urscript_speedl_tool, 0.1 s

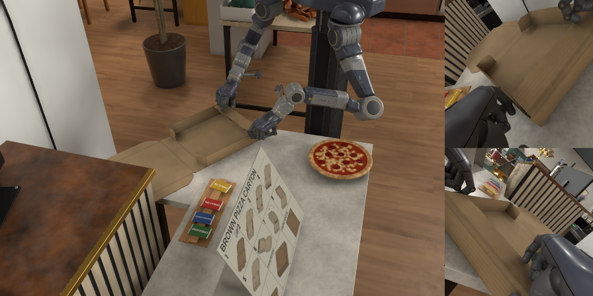R -35 1076 1621, -15 94 -30, -47 -34 -82, 30, tips 16 16 107, 16 78 108, 6 44 74, -10 40 66, -21 39 60. L 103 1093 1443, -4 100 5, 97 3 26, 29, tips 16 -16 107, 16 -78 107, 6 -43 75, -10 -40 66, -21 -39 59. Base. Camera 1121, -3 62 79, 100 5 0

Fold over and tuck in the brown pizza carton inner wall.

speedl(in_tool([0.000, 0.000, 0.000, 0.00, 0.00, 0.00]), a=5) # right
rq_move(175) # right
set_thumb([0.000, 0.000, 0.000]) # right
set_index([-0.010, 0.003, -0.010]) # right
set_middle([0.000, 0.000, 0.000]) # right
set_ring([0.000, 0.000, 0.000]) # right
set_little([0.000, 0.000, 0.000]) # right
speedl(in_tool([0.008, -0.002, -0.001, 0.00, 0.00, 0.00]), a=5) # left
rq_move(178) # left
set_thumb([0.000, 0.000, 0.000]) # left
set_index([0.000, 0.000, 0.000]) # left
set_middle([0.000, 0.000, 0.000]) # left
set_ring([0.000, 0.000, 0.000]) # left
set_little([0.000, 0.000, 0.000]) # left
set_base([0.000, 0.000, 0.00])
